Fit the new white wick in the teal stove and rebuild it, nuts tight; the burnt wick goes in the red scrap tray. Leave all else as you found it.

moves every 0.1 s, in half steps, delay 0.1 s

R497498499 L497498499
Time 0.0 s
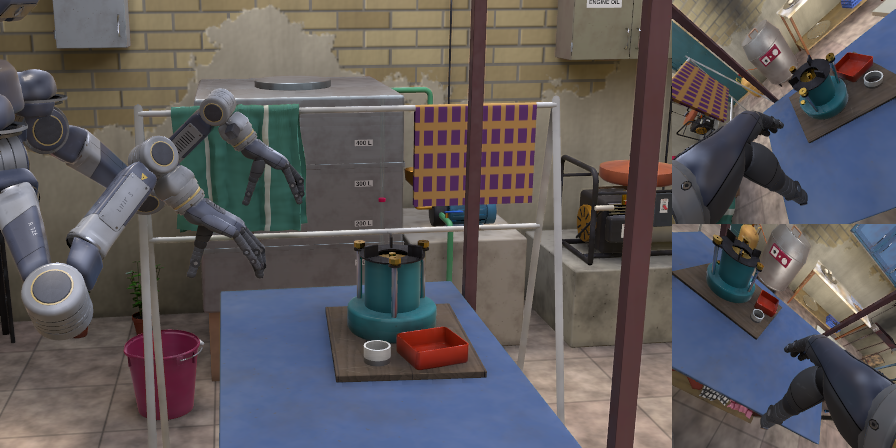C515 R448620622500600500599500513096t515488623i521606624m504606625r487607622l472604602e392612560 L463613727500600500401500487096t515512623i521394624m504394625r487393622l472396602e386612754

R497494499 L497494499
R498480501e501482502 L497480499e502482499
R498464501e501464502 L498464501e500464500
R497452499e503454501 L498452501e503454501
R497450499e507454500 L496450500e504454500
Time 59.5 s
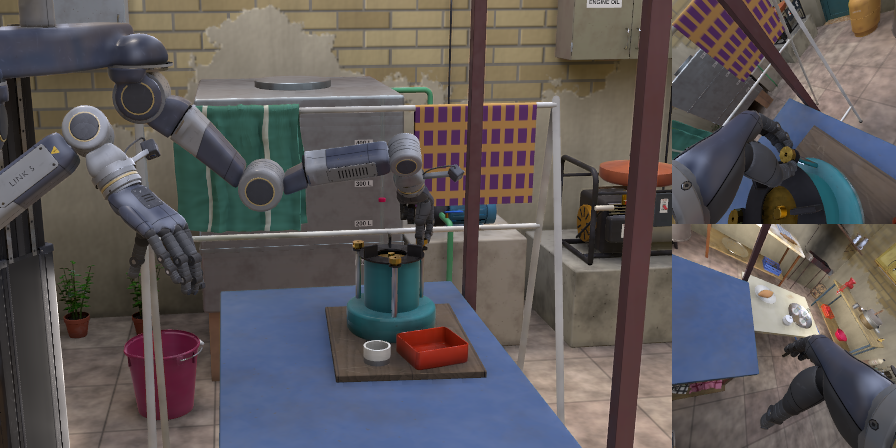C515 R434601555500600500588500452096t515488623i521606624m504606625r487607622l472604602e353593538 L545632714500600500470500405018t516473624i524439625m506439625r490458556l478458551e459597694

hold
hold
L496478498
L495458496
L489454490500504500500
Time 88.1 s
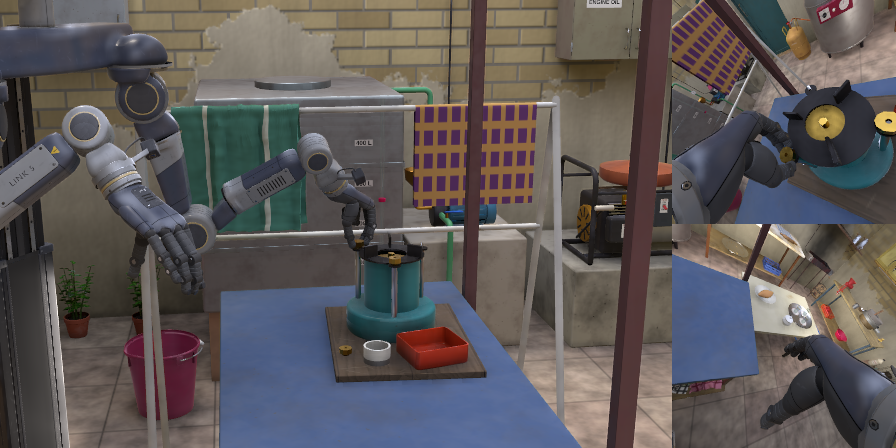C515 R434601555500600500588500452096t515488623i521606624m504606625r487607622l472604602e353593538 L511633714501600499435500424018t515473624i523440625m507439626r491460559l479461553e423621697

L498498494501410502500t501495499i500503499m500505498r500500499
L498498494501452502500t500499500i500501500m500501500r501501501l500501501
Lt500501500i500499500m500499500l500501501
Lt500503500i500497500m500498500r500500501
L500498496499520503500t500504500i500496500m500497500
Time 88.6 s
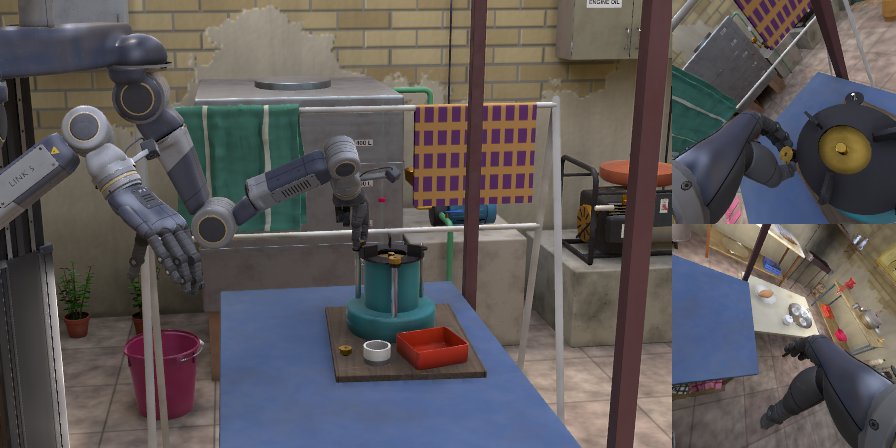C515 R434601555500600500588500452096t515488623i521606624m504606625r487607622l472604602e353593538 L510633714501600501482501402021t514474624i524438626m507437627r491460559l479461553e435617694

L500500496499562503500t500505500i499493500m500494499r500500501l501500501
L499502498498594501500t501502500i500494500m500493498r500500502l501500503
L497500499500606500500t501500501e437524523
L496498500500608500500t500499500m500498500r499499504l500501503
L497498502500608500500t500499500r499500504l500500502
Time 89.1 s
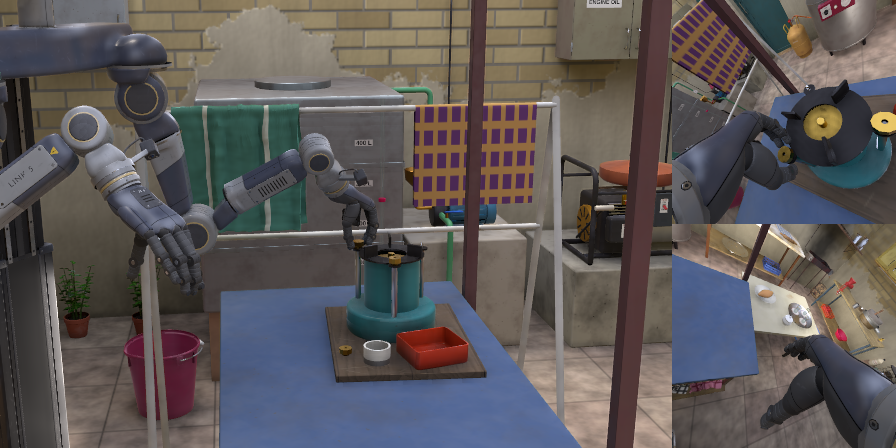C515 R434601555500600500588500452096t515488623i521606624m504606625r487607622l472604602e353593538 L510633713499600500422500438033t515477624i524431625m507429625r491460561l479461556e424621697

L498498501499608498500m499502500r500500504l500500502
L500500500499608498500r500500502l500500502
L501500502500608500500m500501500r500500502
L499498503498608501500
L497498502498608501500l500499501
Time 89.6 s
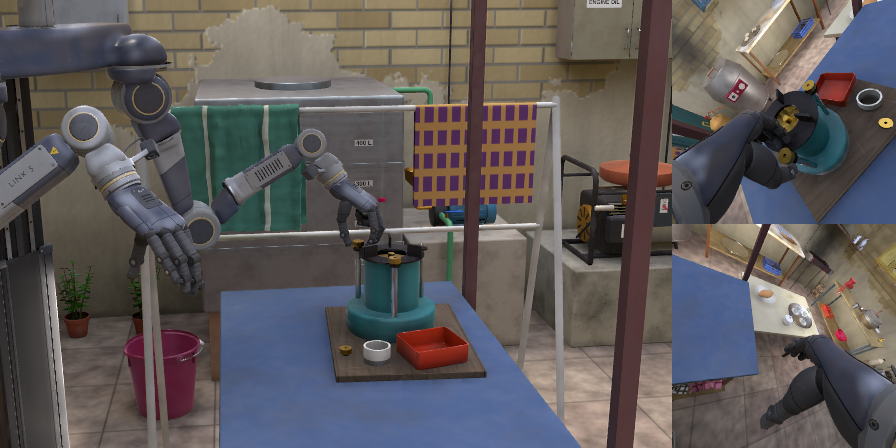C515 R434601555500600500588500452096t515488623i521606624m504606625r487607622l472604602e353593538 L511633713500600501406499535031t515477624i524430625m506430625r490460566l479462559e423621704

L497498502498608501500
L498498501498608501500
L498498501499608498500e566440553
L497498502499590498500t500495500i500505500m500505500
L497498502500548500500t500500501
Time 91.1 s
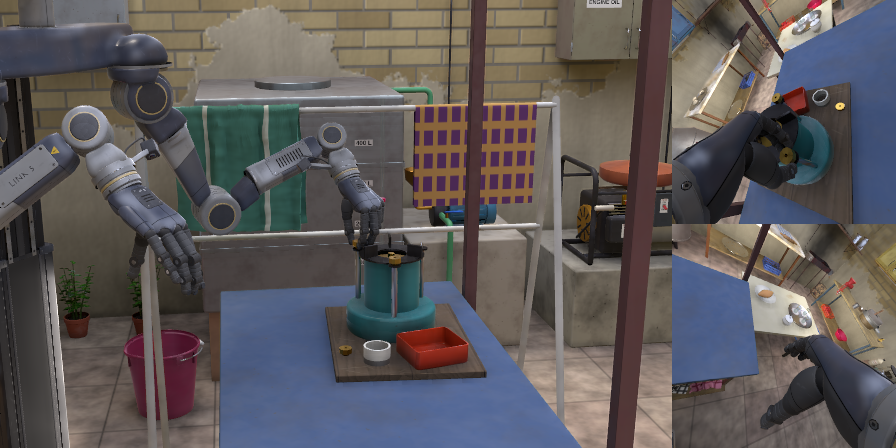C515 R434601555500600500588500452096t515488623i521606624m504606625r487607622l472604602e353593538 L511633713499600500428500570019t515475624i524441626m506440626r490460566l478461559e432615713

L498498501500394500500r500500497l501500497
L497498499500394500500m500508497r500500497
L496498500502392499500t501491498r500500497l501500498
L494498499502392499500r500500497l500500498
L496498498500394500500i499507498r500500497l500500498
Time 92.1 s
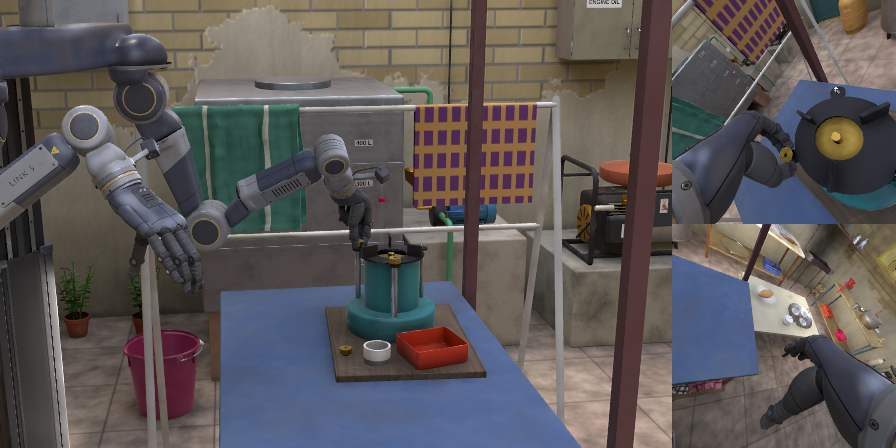C515 R434601555500600500588500452096t515488623i521606624m504606625r487607622l472604602e353593538 L511633714501600500469500405018t515473624i524441626m506439626r490459557l479460553e431619696

Lt500501500i500499500m500499500
L497498495t501503500i500497500m500498500r500500501
Lt500504500i500496500m500497500
Lt500506500i500492499m500493499r500500502l501500501
Lt500503500i500490499m499492498r500500503l501500503
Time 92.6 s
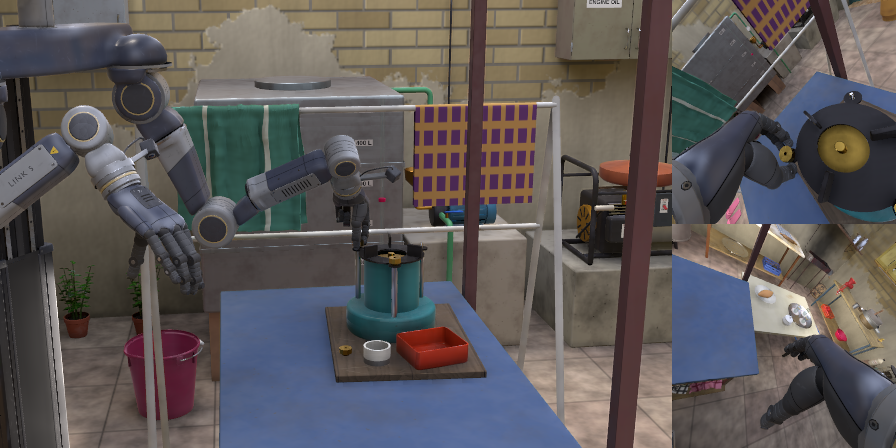C515 R434601555500600500588500452096t515488623i521606624m504606625r487607622l472604602e353593538 L510633713500600500481500402026t515477624i525437626m507435627r491460559l478461554e435617694

Lt500499500i499493499m499494498r500500504l500500504
L498498501500502500500i499498500m500499499
L498498501500536500500m500501500r500500502
L499500498500580500500r500500502l500500502
L497500499500602500500
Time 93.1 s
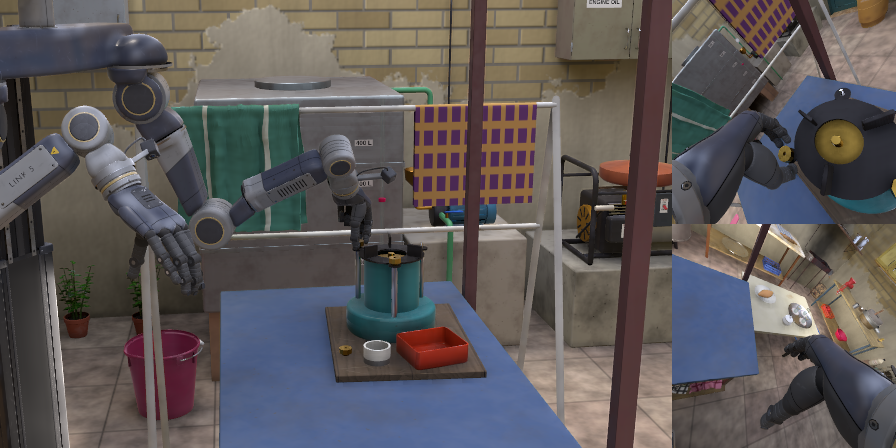C515 R434601555500600500588500452096t515488623i521606624m504606625r487607622l472604602e353593538 L511633713500600500462500407032t515477624i524430625m506429625r491460563l478461558e433618695

L497498502500608500500r500500502
L498498501500608500500
L500500500499608498500
L498500501499608498500e498496530
L498500501500608500500
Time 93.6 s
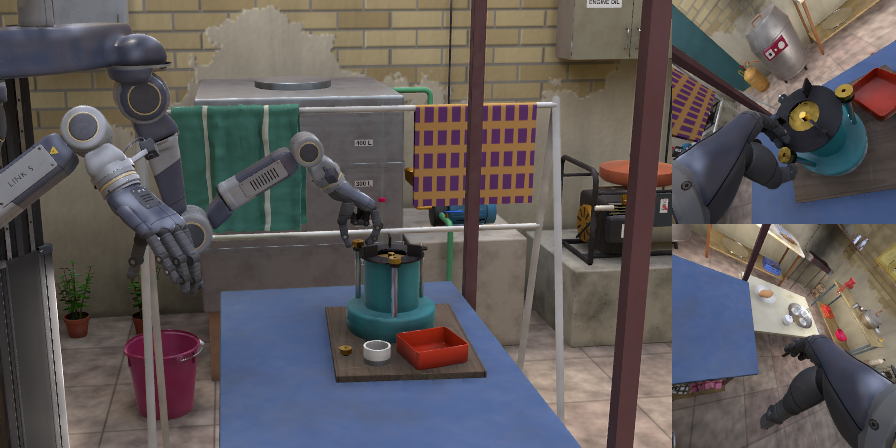C515 R434601555500600500588500452096t515488623i521606624m504606625r487607622l472604602e353593538 L511633712499600500401499484032t515477624i524430625m506429625r491460565l478461559e420622699

L498498501500608500500
L498498501497608499500
L497498502497608499500
L497498502500608500500
L498498501500608500500
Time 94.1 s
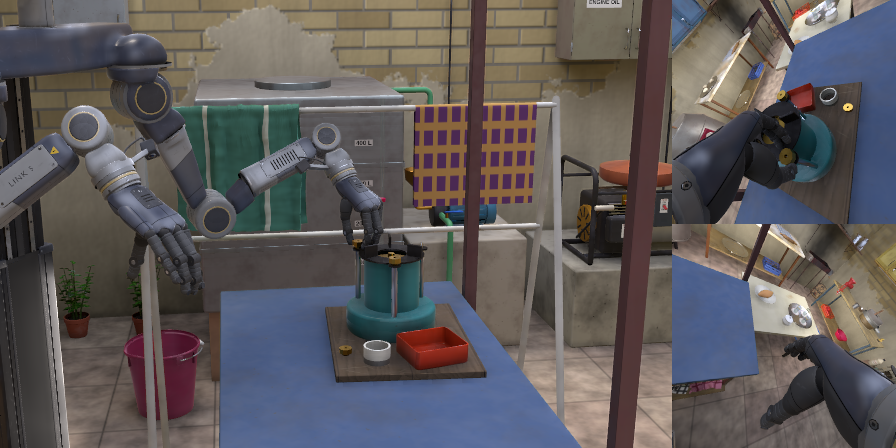C515 R434601555500600500588500452096t515488623i521606624m504606625r487607622l472604602e353593538 L511633712500600500435500576032t515477624i524430625m506429625r491460566l478461559e430616711

L498498501498606501500t500498500i500502500m500502500
L498498501498570501500t501500500i500505500m500504500
L498498501500526500500t500501500i500505500m500504500
L496498500t500501500i500505500m500504500
Li500505500m500504500
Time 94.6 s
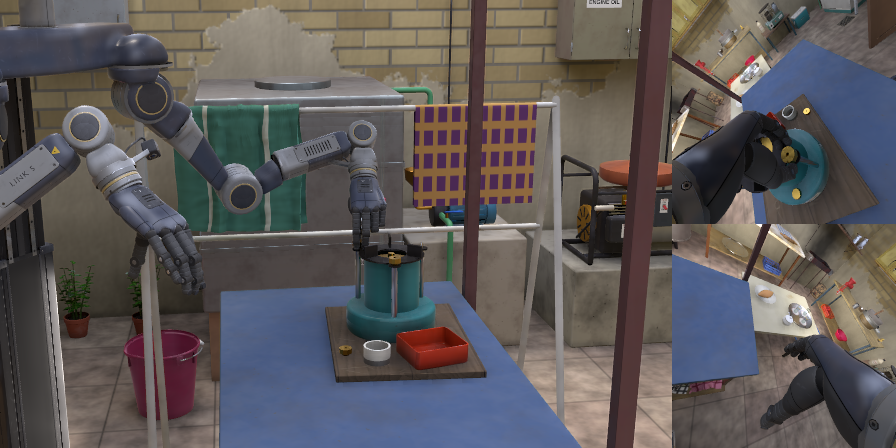C515 R434601555500600500588500452096t515488623i521606624m504606625r487607622l472604602e353593538 L511633713500600500492500600028t515477624i524435625m506433625r491460566l478461559e444605720

Li500505500m500504500
L497500499500494500500i500505500m500504500
L499500498500460500500i500501500m500504500
L498500501502420499500m500504500
L497498502502398499500m500504500
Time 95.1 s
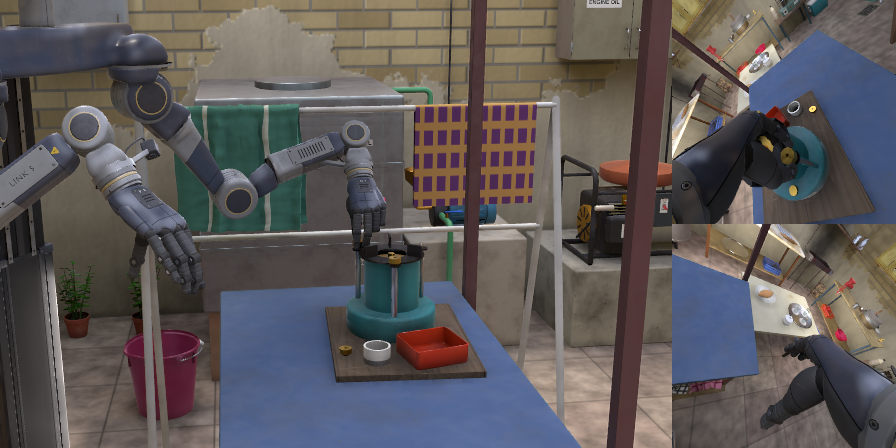C515 R434601555500600500588500452096t515488623i521606624m504606625r487607622l472604602e353593538 L511633712500600500471500596022t515477624i524439626m506439625r491460566l478461559e441607719

L497496499499392498500m500504500
L497498499499392498500t500496499i500503499m500501499
L497498499500394500500t501491499i499505499m500503498r499499498l501500499
L497500499500394500500t501488498i499506498m500506497r500500497l501500497
L497500499500392500500
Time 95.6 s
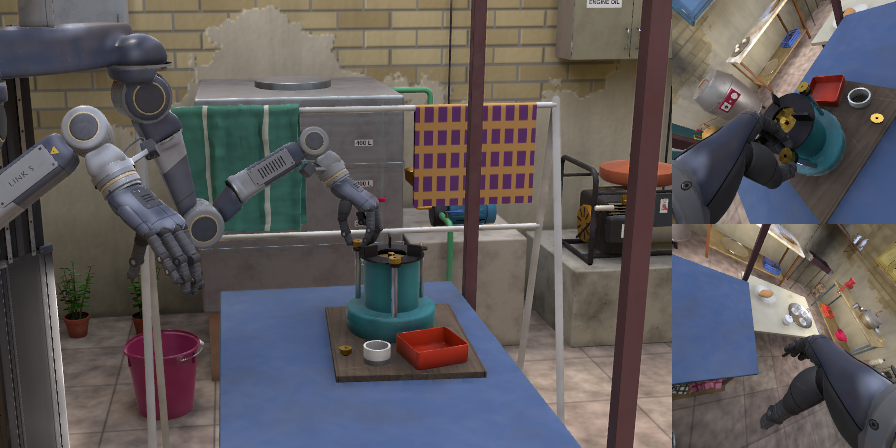C515 R434601555500600500588500452096t515488623i521606624m504606625r487607622l472604602e353593538 L511633713500600500403500526018t515474624i523441625m506439626r490460565l479461559e424620705

L497498499500392500500t501490498i499506498m500508497r500500497e485508476
L497498499501394502500r500500497l501500498
L496500498501394502500l501500498
L498500497501392502500m499509496r500500497l500500498
L497498495501392502500l500500498
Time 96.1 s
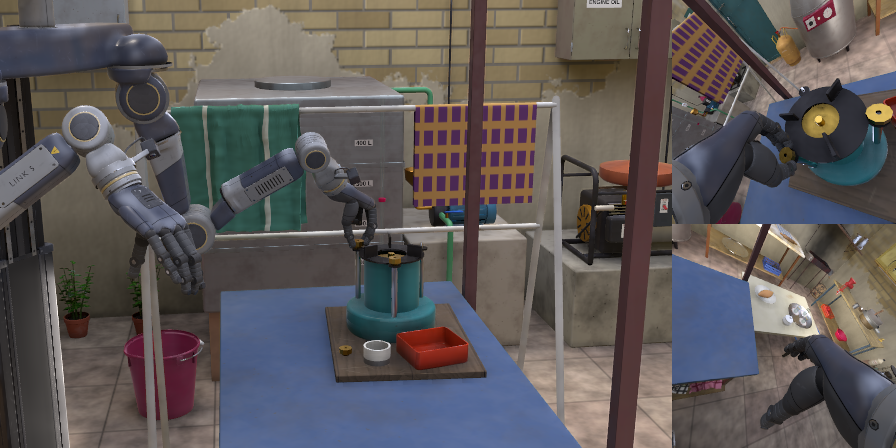C515 R434601555500600500588500452096t515488623i521606624m504606625r487607622l472604602e353593538 L511633713500600500428500431017t515472624i524441625m507438626r491460560l479461555e422622698

L497498495501396502500t500492498i499505499m499508497
L497498495501430502500t500497499i500502499m500503499r499500500
L497498495501472502500t500501500i500499500m501500500r500500501l500500501
Lt500502500i500498500m501498500
L497498495499506503500t500503500i500497500m500497500
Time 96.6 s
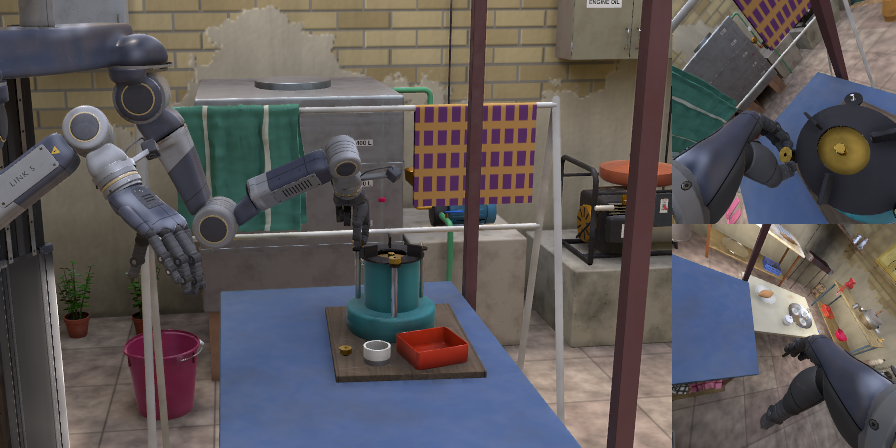C515 R434601555500600500588500452096t515488623i521606624m504606625r487607622l472604602e353593538 L511633713501600501482501402020t515473624i524439625m507437627r490461559l479461554e435617694

L498500497499540503500t500505500i500497500m500497499
L499500498498580501500i500492499m499493498r500500502l500500502
L497500499498602501500t500501500r500499504l501501502e435526524
L497498499500608500500i500495500m500497500l501501503
L497498499500608500500r499499503
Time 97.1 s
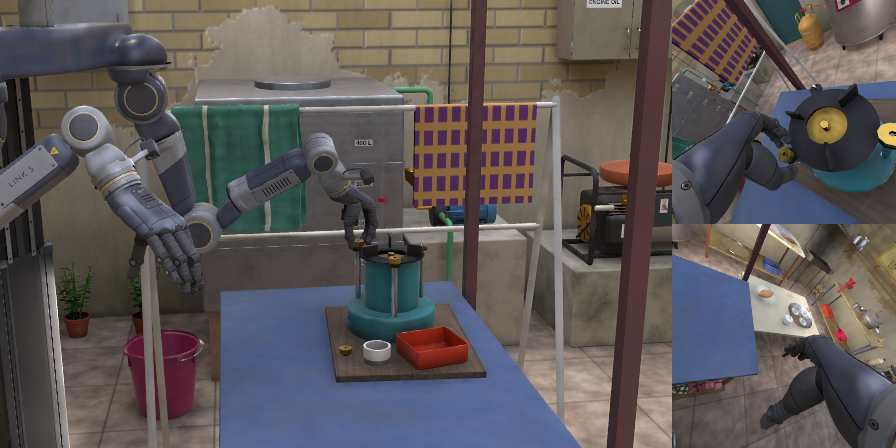C515 R434601555500600500588500452096t515488623i521606624m504606625r487607622l472604602e353593538 L511633712499600500429499430032t515477624i524431625m506429625r491460562l479461556e426621697

L498500501499608498500r499500502l500500502
L498500501499608498500m500501500r499500502
L498500501500608500500r500500502l500500501
L499500503500608500500l500500501
L499500503498608501500
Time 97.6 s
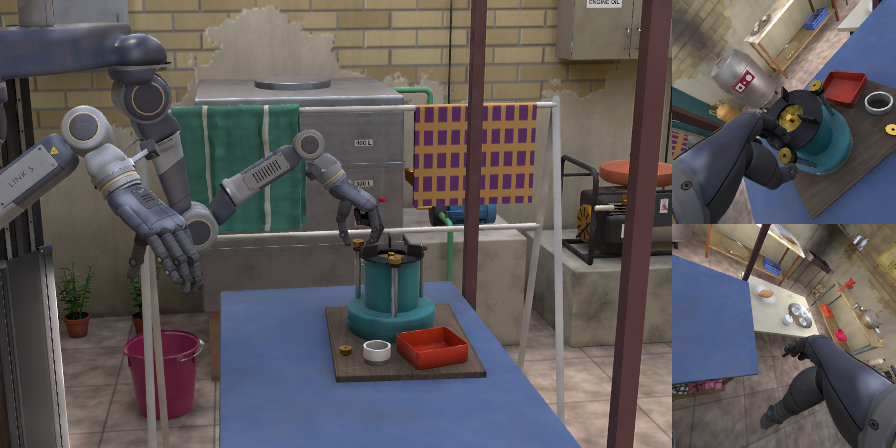C515 R434601555500600500588500452096t515488623i521606624m504606625r487607622l472604602e353593538 L511633712500600501403499525032t515477624i524430625m507430626r490460566l479461559e422621703

L498498501498608501500e558462558
L498498501498608501500
L497498502500608500500
L496498500499606498500t500499501i500502500m500503500
L497498499497570499500t500496500i500505500m500506500
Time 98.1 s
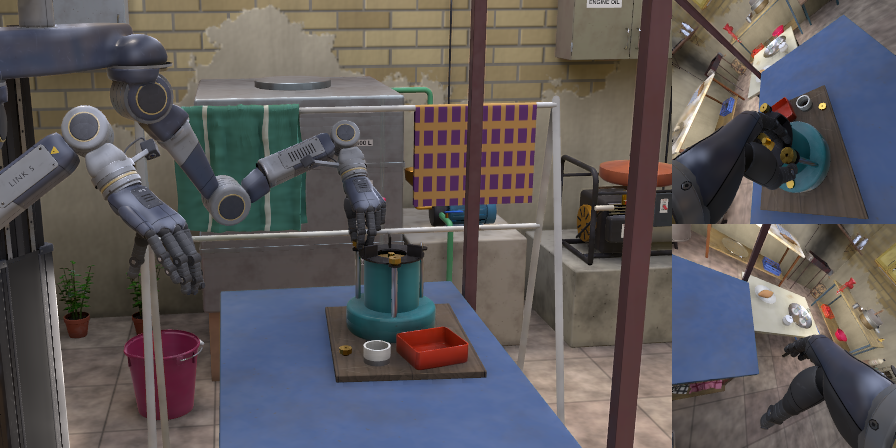C515 R434601555500600500588500452096t515488623i521606624m504606625r487607622l472604602e353593538 L511633713500600501471499596032t515477624i524430625m507430626r490460566l479461559e437610717

L497498499500526500500t500496500
Lt500495500i500505500m500506500
L496498500500498500500t500500499i500505500m500506500
L497498499t500501500i500505500m500506500
L499498498500494500500i500505500m500506500
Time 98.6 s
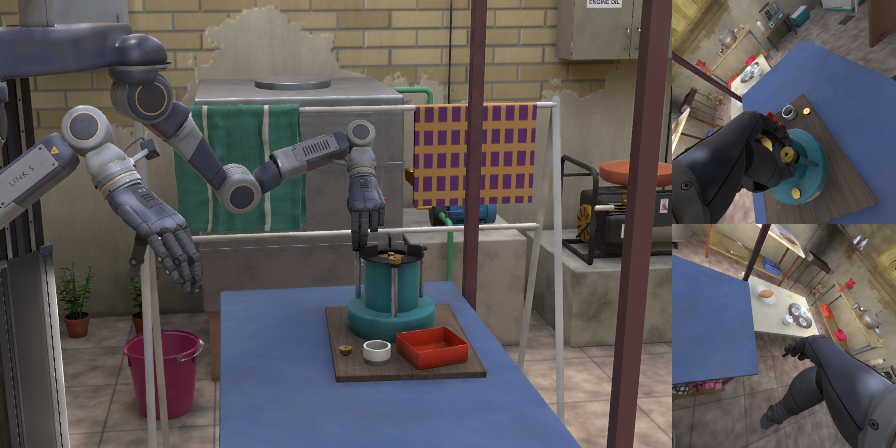C515 R434601555500600500588500452096t515488623i521606624m504606625r487607622l472604602e353593538 L510633713500600500491500600021t514474624i524437625m507439626r490460566l479461559e443605720

L499498498500462500500i500506500m500501499
L498498501500420500500t501496500i499501500m500502499
L497498502500398500500t501491498i499501499m499503498r500500498l500499499
L496498500502392499500t502488497i499502498m499505498r500500497l501500497
L496500498502392499500t502489497i499505498m499506498l501499497
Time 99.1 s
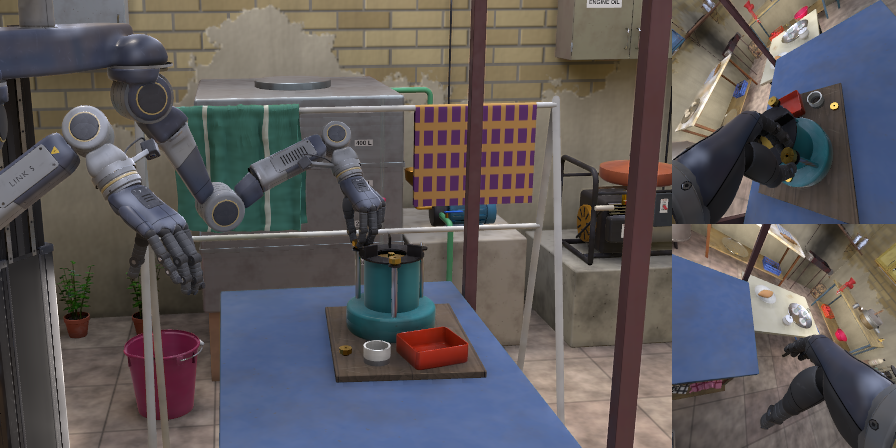C515 R434601555500600500588500452096t515488623i521606624m504606625r487607622l472604602e353593538 L511633713500600500436500577018t514474624i524439626m506441625r490460565l479461559e434613715

L496498498500394500500t502489497i499506498m500506497r500500497
L498498497500394500500r500500497l501500498
L497498495500392500500t503490498m500507497l500500498
L497498495500392500500r500500497l500500498
L497498495500394500500
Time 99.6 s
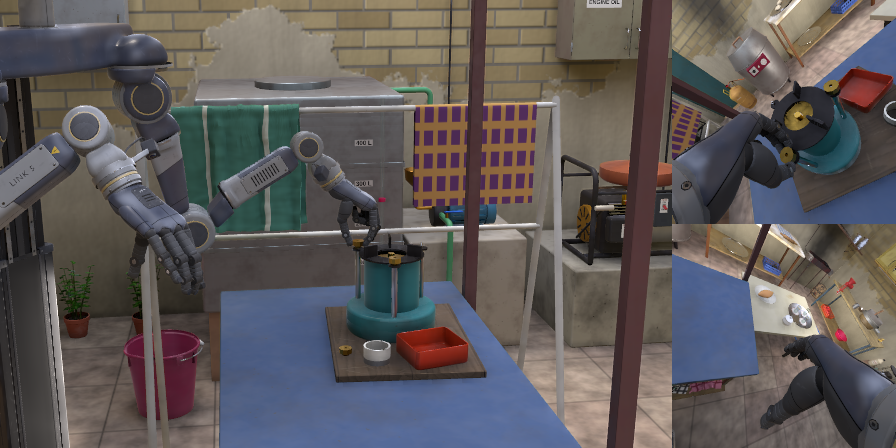C515 R434601555500600500588500452096t515488623i521606624m504606625r487607622l472604602e353593538 L511633713500600500401500484017t513473624i524440625m506441625r490460561l479461555e421622701

L496498493501394502500r500499497l500499498e529492489
L497498492501394502500
L498498494503392501500
L500498493501396502500t502492498i499506498m500506497r500499499l500499499
L500496493501430502500t501497499i500502499m500503499r500500499l500500499
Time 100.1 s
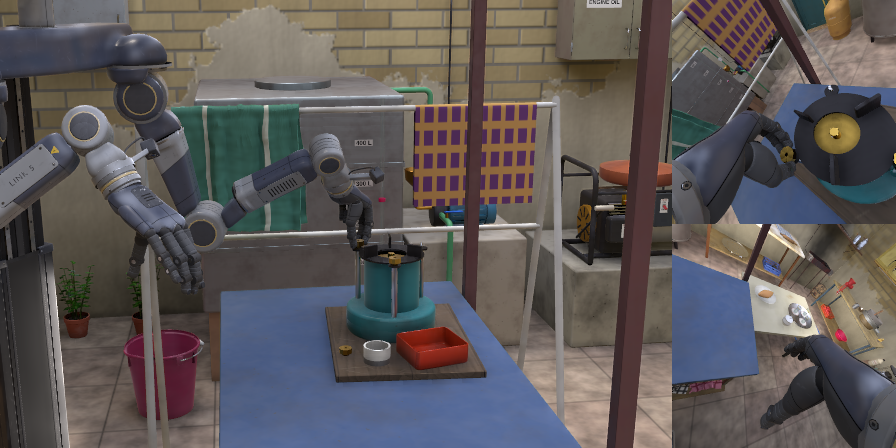C515 R434601555500600500588500452096t515488623i521606624m504606625r487607622l472604602e353593538 L510633714500600500461500408017t514472624i524439625m506441626r490459558l479459553e429620697

L500496493501474502500t500501500i500499500m500499500r500500501l500500501
Lt501502500i500498500m500499500
Lt501503500i500497500m500498500r500500501
Lt500504500i500497500m500497499
Lt500504500i500493500m500492499r500500502l501501502
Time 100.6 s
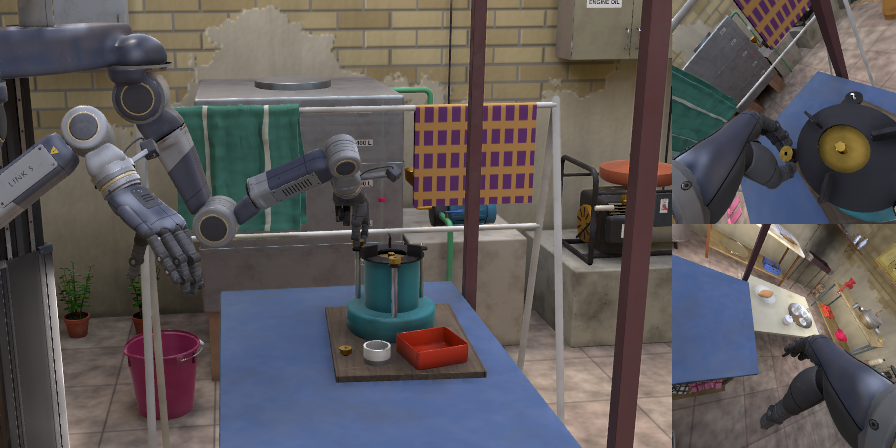C515 R434601555500600500588500452096t515488623i521606624m504606625r487607622l472604602e353593538 L510632713500600500482500402024t514475624i524436626m506436626r490459559l478459553e436616695

Lt501501501i500495500m500492499l501501504
L500500500500528500500m500494499
L499502498500572500500t501499500m500499500r500500502l500501504
L497502499500600500500l500500502
L496500500499608498500m500502501r500500502l500500502
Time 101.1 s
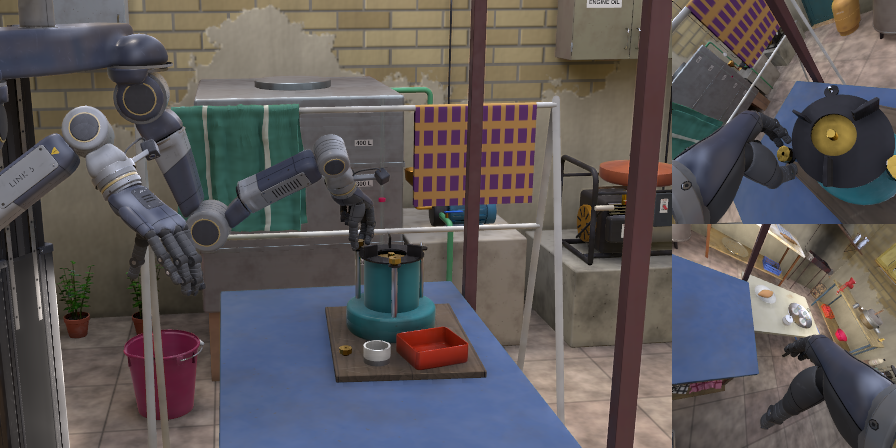C515 R434601555500600500588500452096t515488623i521606624m504606625r487607622l472604602e353593538 L511633712499600500448500414032t515476624i524430626m506428625r490459562l479461558e431619696

L498498501499608498500m500501500r499500502
L500498500500608500500m500501500
L500500500500608500500r500500502e495498529
L498500501499608498500
L498498504499608498500r500500502
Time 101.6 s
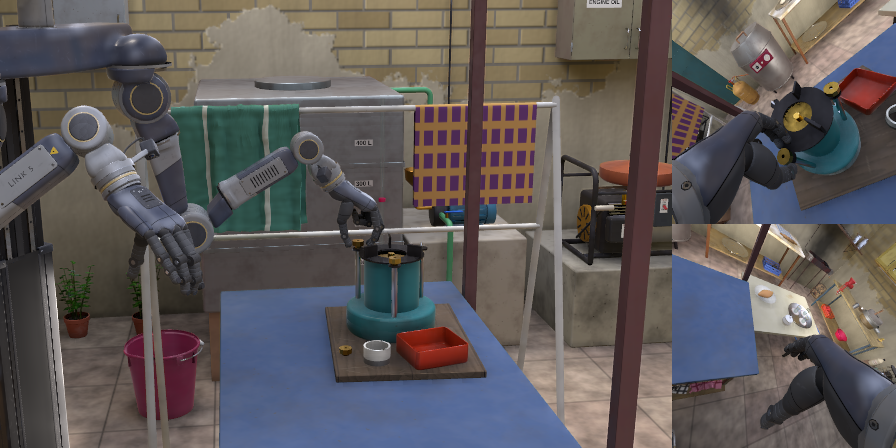C515 R434601555500600500588500452096t515488623i521606624m504606625r487607622l472604602e353593538 L511633712499600501400499500031t515476624i524430626m506430625r490459564l479461559e420622701

L497498502498608501500r500501501
L498500501498608501500r500501501
L498500501500610500500
L498498501500610500500
L498498501498608501500t499501500i500502500m500501500
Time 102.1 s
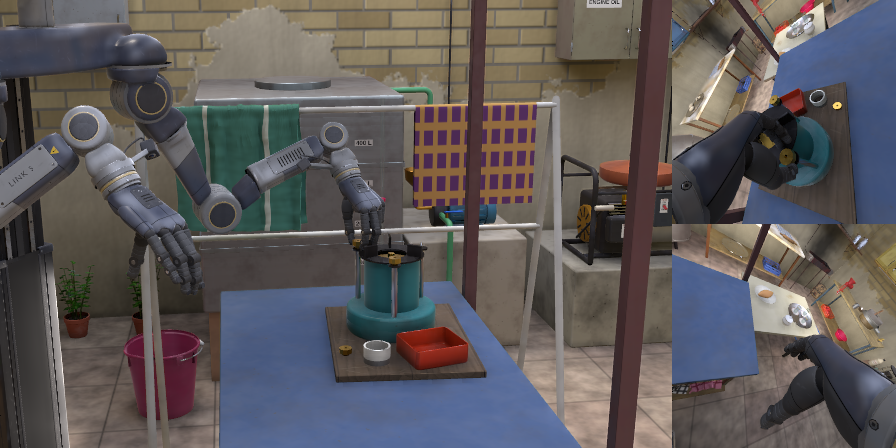C515 R434601555500600500588500452096t515488623i521606624m504606625r487607622l472604602e353593538 L511633712500600501449499586032t516477624i524430626m506430625r490460566l479461559e433614714

L497498499498578501500i500506500m500505500
L497496499500534500500m500505500
Li500506500m500505500
Li500506500m500505500
L496498500500498500500i500506500m500505500
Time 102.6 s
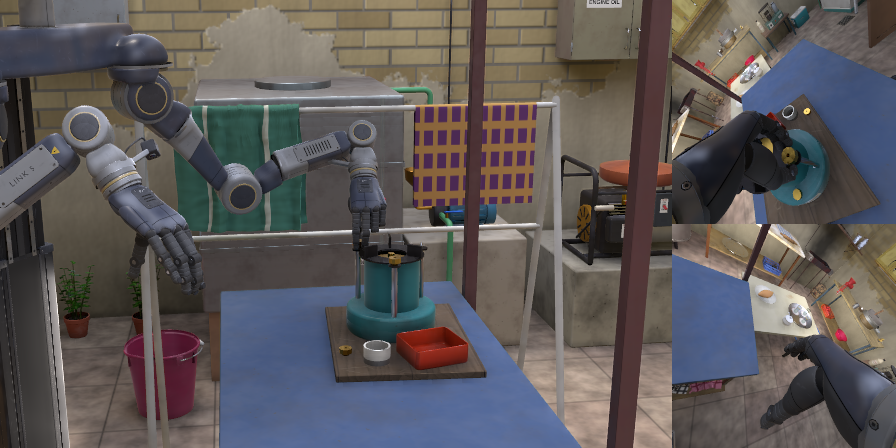C515 R434601555500600500588500452096t515488623i521606624m504606625r487607622l472604602e353593538 L511633712500600500492500600026t515478624i524437626m506436625r490460566l479461559e443605720

Li500506500m500505500
L498500501500470500500i500506500m500506500
L498500501500430500500i499501499m500506499
L498500501500406500500m500506500
L497498502500398500500t501495500i499505499m500502499
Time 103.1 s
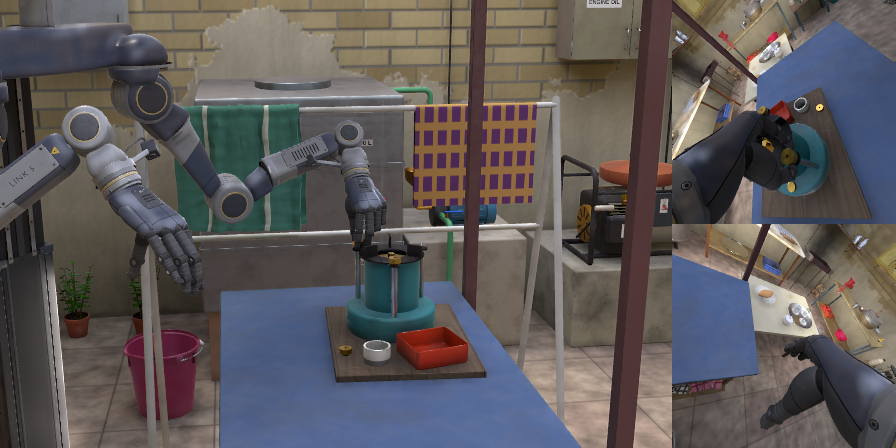C515 R434601555500600500588500452096t515488623i521606624m504606625r487607622l472604602e353593538 L511633712500600500458500591021t514479624i524442626m506443626r490460566l479461559e439609718

L496498500500398500500t501491499i499507499m500503498r500500498l500500499
L496500500500398500500t501487498i499509498m499506496r500500497l500500497
L497500499500398500500m499508496l501500497
L496500498502398499500t502490498m499509496r500500497
L494500499503398501500r500500497l501499498e473512472
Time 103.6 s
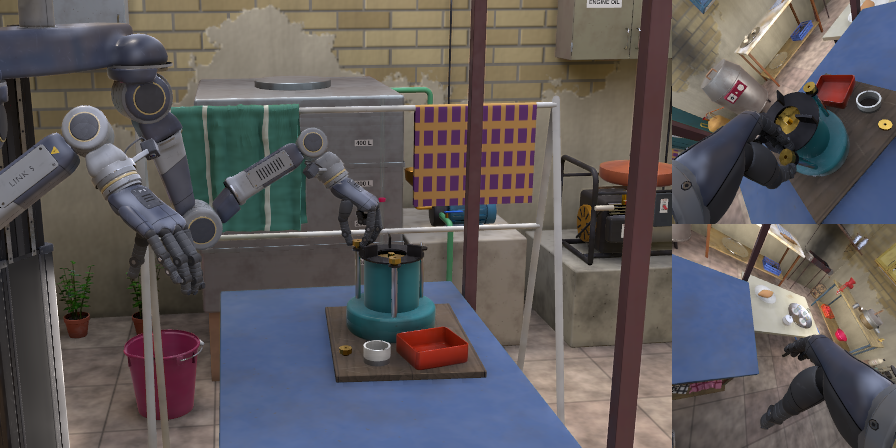C515 R434601555500600500588500452096t515488623i521606624m504606625r487607622l472604602e353593538 L511633713500600500401500516017t513475624i524445626m506441626r490460563l479461557e423621704

L493500497501400502500t503490498l500500498
L495500496500400500500t503491498m500509496r500500497l500500498
L494500494500398500500m500508496l500500498
L494500494499398503500m500509496r500499497l500499498
L495500492499398503500
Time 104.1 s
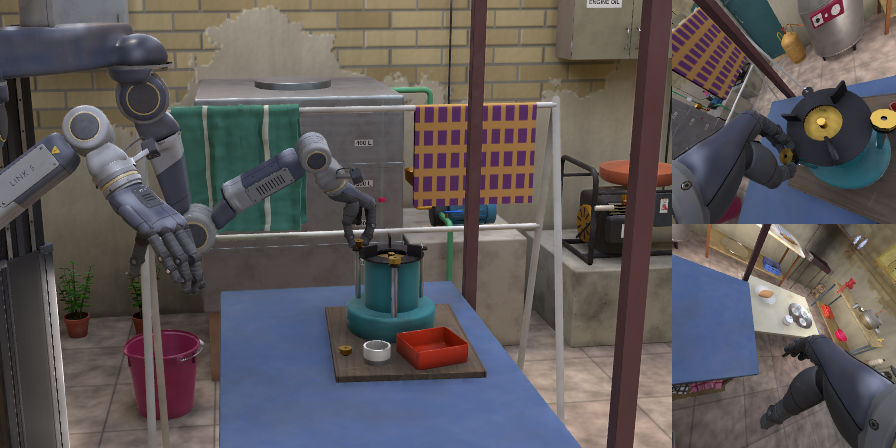C515 R434601555500600500588500452096t515488623i521606624m504606625r487607622l472604602e353593538 L511633714501600500431500428017t514474624i525444626m506441626r490460559l479460553e423621698

L496498490501424502500
L496498490501468502500i498509497m499508497r499499498l500499498
Lm499509496
hold
Lm500511495r500498499
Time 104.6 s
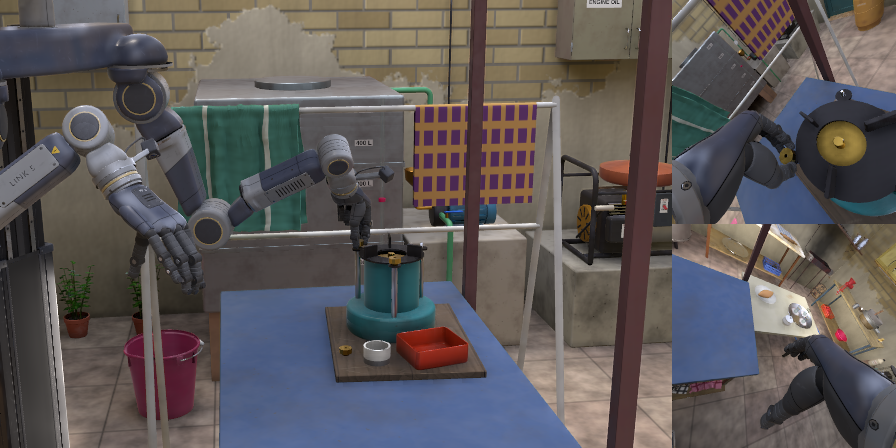C515 R434601555500600500588500452096t515488623i521606624m504606625r487607622l472604602e353593538 L511633714501600500468500405017t515474624i525444626m506440626r490459556l478458551e432618696

L498496489499502503500
L498492489
L498492489i497509496m499509496
hold
Lm499510495
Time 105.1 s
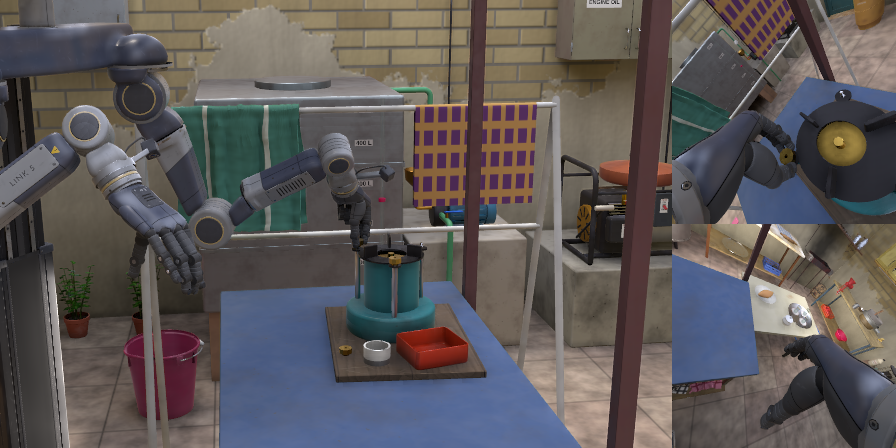C515 R434601555500600500588500452096t515488623i521606624m504606625r487607622l472604602e353593538 L511632713500600500469500405017t515475624i524444626m506441626r490457556l478458551e433618695

hold
hold
L500500493
L498502494500498500500
L498502494500486500500
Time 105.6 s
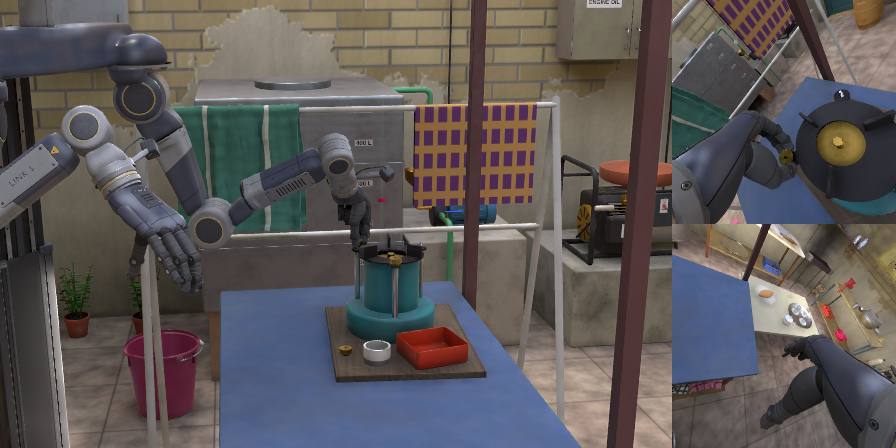C515 R434601555500600500588500452096t515488623i521606624m504606625r487607622l472604602e353593538 L511632713500600500469500405017t515476624i524445625m506442625r490457556l478458551e433618695

L498502494499476503500t502492499i499506499m500506498
L500502493499482503500t500497500i500502500m500502500
Lt500501500i500499500m500499500
L500498496t500503500i500498499m500499499
L500498496498510501500t500504500i500497499m500498499
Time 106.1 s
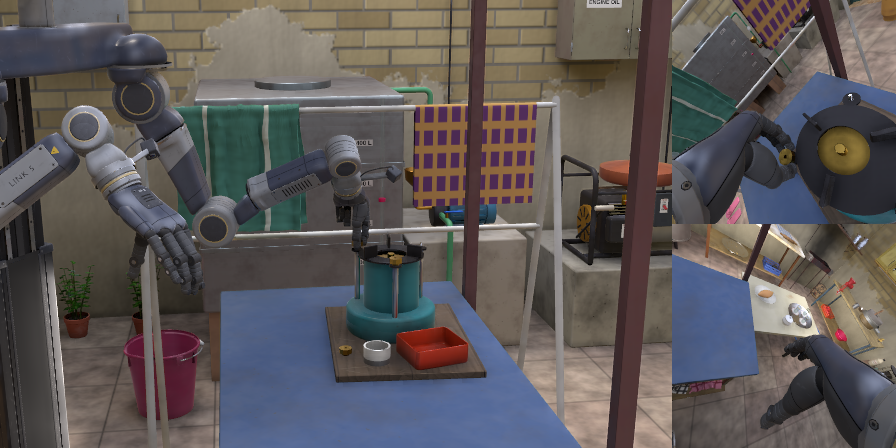C515 R434601555500600500588500452096t515488623i521606624m504606625r487607622l472604602e353593538 L511633713500600500482500402019t514476624i524444626m506439626r490457556l478458551e435616694

L498498497498544501500t500505500i500496500m500497499
L497500499500578500500t500503500i500488500m500491499r500502504l500501504e448524523
L497500499500592500500t501499500i499489500m500491499l500501503
L497498499500596500500t501496500m500494500r500502507l501502506
L498498501500596500500m500499500l500500503
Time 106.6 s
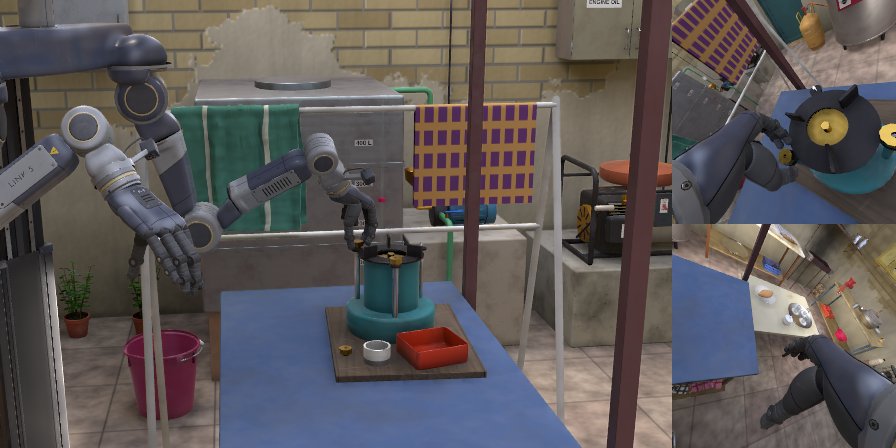C515 R434601555500600500588500452096t515488623i521606624m504606625r487607622l472604602e353593538 L511633712499600500430499428034t515480624i524432625m506429625r490459559l478459554e426621698

L498500501500596500500r500500504l500500503
L498500501500596500500t500499500r500500502l500500502
L498498501499596498500r500500502
L498498501499596498500r500500502
L497500502500590500500t500496500i500504500m500503500l501501502
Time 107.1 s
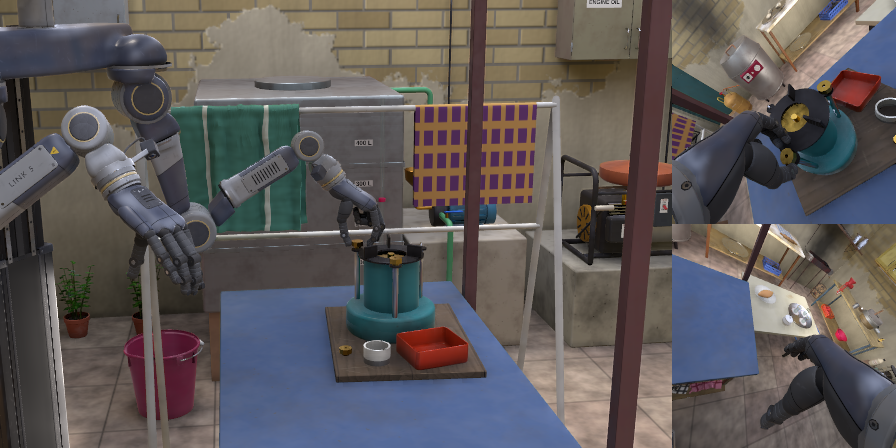C515 R434601555500600500588500452096t515488623i521606624m504606625r487607622l472604602e353593538 L511633712500600500401500511032t515477624i523430625m506429625r490460565l478460558e421622702

L498500501500556500500t500495500m500504500
Li500504500m500504500
L497498499t500501500i500504500m500504500
Li500504500m500504500
L498500501500498500500i500504500m500504500
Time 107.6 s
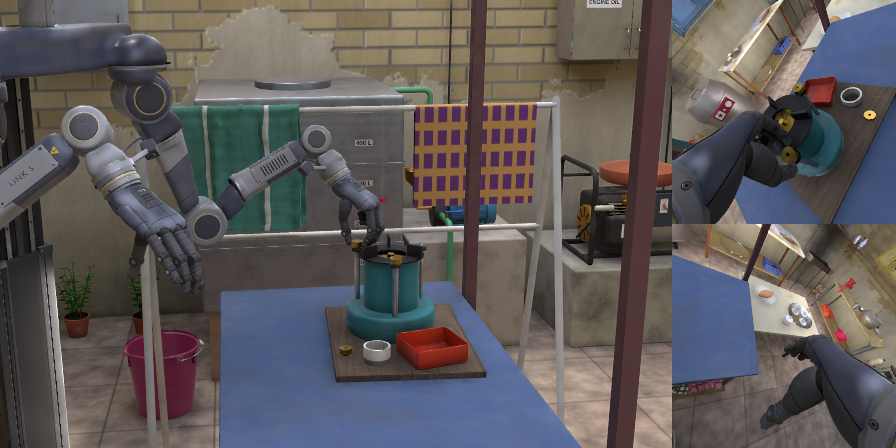C515 R434601555500600500588500452096t515488623i521606624m504606625r487607622l472604602e353593538 L511633712500600500410500544025t515475625i523436625m506435625r490459566l479461560e426619707

L498500501500492500500i500505500m500504500
L497500499500462500500i500505500m500504500
L497500499500430500500i500499500m500504500
L497498499500416500500m500504501
L497498499502414499500t500499500m500504501
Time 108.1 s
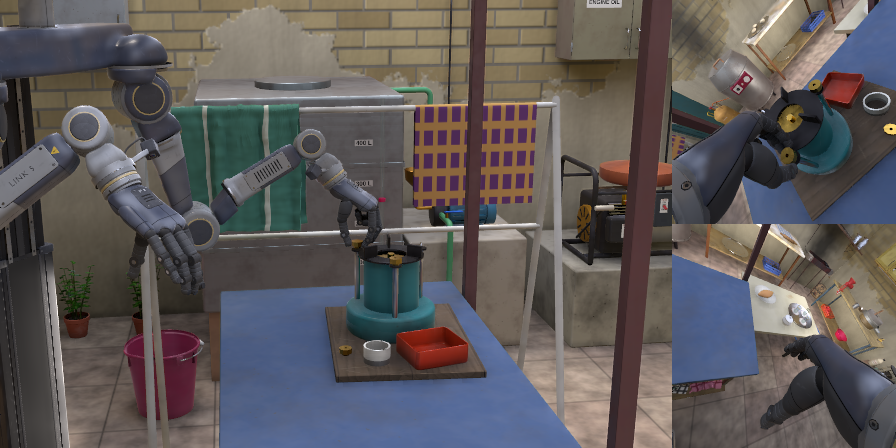C515 R434601555500600500588500452096t515488623i521606624m504606625r487607622l472604602e353593538 L511633712499600500400499508021t515477625i524439626m506441625r490459566l479461560e422621703

L498498501502412499500t500495499i500503499m500501499e493502485
L498498501500418500500t500490498i500506499m500503497r500500499l500499498
L498500501500450500500t501487497i499507498m499505496r500500497l501500497
Lt502490498i499504499l501500497
Lt503491499r500500497l501500497
